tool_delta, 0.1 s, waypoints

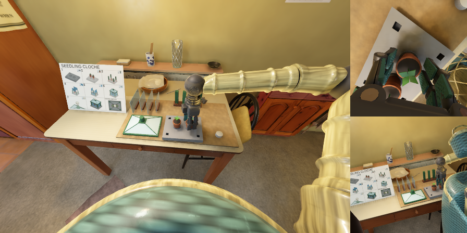R 82 487 426, 0 100 0, 20 0 -98, 60. Camera 1320, 0 72 70, 100 0 0

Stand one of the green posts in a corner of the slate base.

R500500470500500501500
